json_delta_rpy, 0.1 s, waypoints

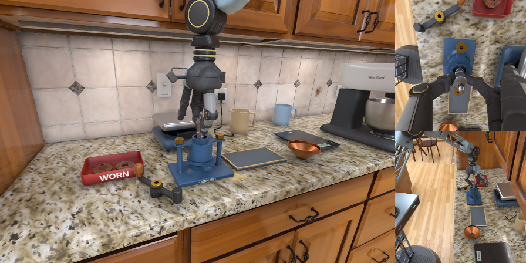R 565 452 1073, 5 1 -100, 97 23 5, 15, tips 0 -21 175, 30 103 173, 0 18 177, -30 97 176. Camera 24 553 1234, 94 -15 -31, -16 -99 2

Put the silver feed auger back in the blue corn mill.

{"arm": {"position": {"x": -0.3, "y": 0.3, "z": 0.2}, "rotation": {"roll": 0.1, "pitch": 0.0, "yaw": 0.1}, "grip": 0.02, "thumb": {"thumb_x": 0.0, "thumb_y": -1.0, "thumb_z": 0.0}, "index": {"index_x": 0.0, "index_y": 1.1, "index_z": -0.6}, "middle": {"middle_x": 0.0, "middle_y": -0.1, "middle_z": -0.1}, "ring": {"ring_x": 0.0, "ring_y": 0.3, "ring_z": -0.1}}}
